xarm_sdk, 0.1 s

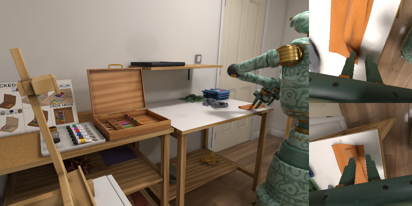R 339 -120 41, 47 1 -88, -88 -2 -47, 22. L 331 53 39, 46 1 -89, -89 -2 -46, 22. Base. Camera -529 1419 397, 85 -47 -23, -49 -87 0
right.set_servo_cartesian([338.9, -120.3, 41.1, -152.0, -0.1, -88.7])
right.set_gripper_position(171)
left.set_servo_cartesian([330.9, 52.8, 38.7, -152.3, 0.2, -88.9])
left.set_gripper_position(173)
base.move(0.0, 0.0, 0.0)

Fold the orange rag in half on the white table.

right.set_servo_cartesian([337.3, -119.9, 59.3, -156.5, 0.0, -88.7])
left.set_servo_cartesian([330.1, 52.7, 56.5, -157.0, 0.3, -88.9])
base.move(0.0, 0.1, 0.0)
